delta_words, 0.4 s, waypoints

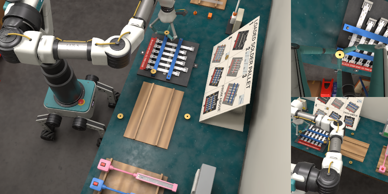R 60 1228 974, 1 100 0, -52 0 -85, 19, tips 0 -15 166, 14 8 166, -14 8 166. Base. Camera 1253, -3 89 46, 100 4 0

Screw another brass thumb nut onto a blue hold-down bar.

R left 1 down 10 near 1 ccw 2 close 14t500508496i489494493m511496495 B500500500
